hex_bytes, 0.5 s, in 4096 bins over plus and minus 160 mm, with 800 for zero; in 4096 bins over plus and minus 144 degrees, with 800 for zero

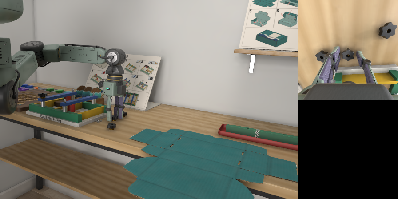R -133 301 1003, 0 100 0, -52 0 -85, 48. Base. Camera 1173, 1 22 98, 100 -6 0

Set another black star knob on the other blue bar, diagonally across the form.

801800806800800800FF6800800800
